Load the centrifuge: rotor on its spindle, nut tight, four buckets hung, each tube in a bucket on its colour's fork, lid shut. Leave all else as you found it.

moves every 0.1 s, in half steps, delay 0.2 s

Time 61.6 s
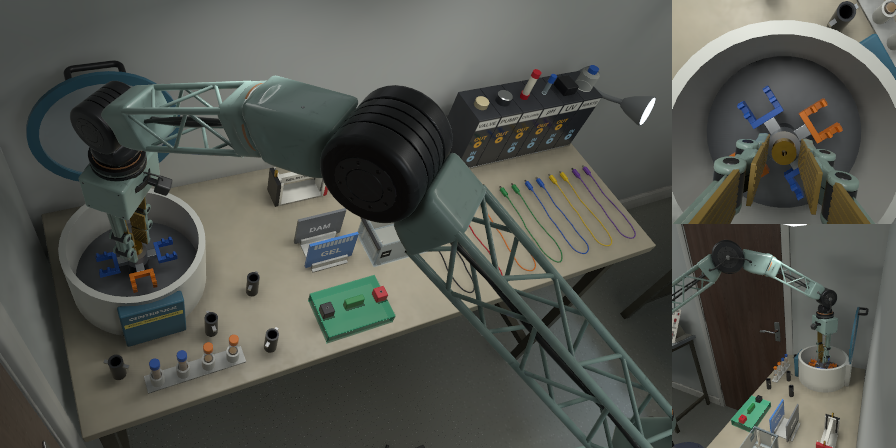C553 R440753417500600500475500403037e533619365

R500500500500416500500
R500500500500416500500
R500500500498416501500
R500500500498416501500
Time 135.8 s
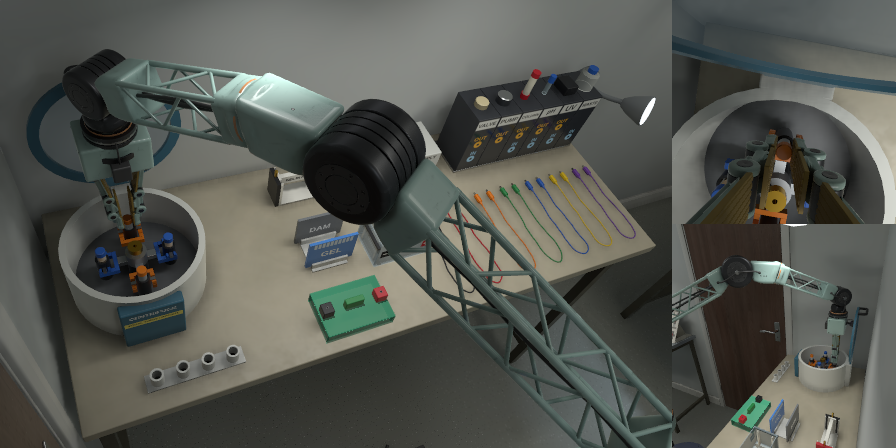C553 R433751432500600500590500543018e530632374

hold
R500502500500500500513
hold
hold
hold
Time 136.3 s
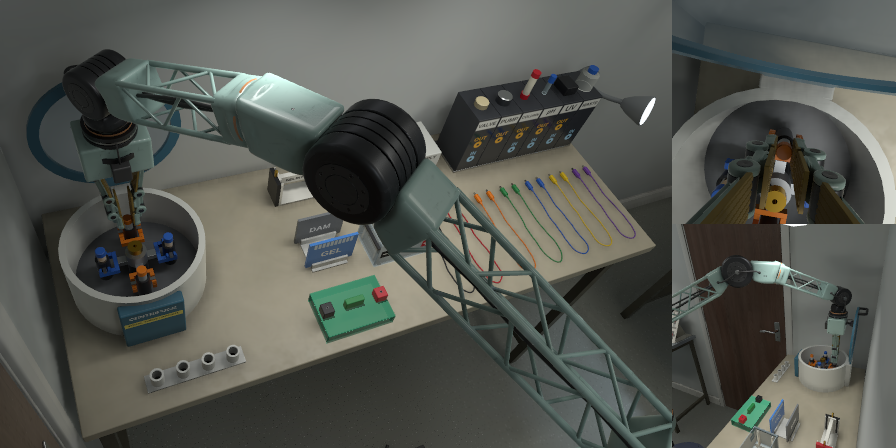C553 R433751432500600500590500543018e530632374

hold
hold
hold
hold
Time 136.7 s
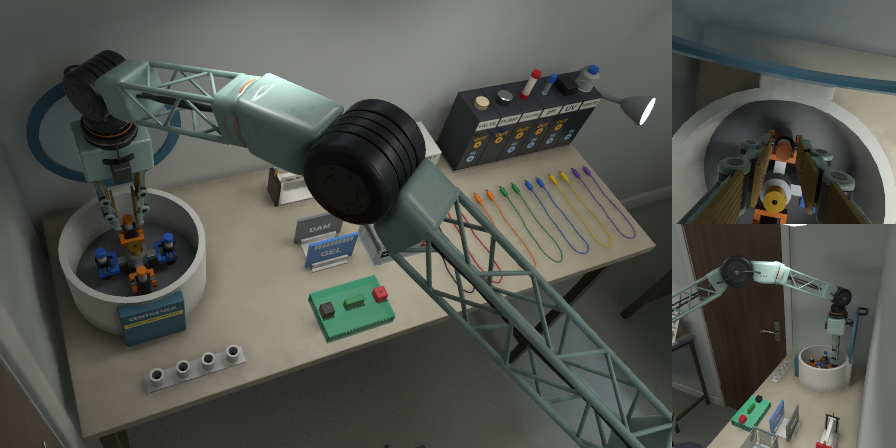C553 R433752432500600500590500543031e530632374

hold
R500470500
R500436500504500502540
R502410499515502506540
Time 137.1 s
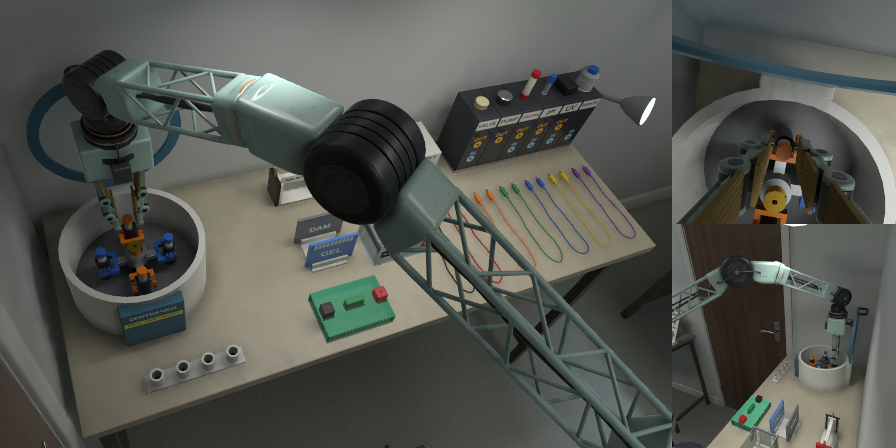C553 R433752432500600500590500543031e530632374

R502408496526502510540
R502408496534502514540
R503404498541502516540
R502402496542502518540
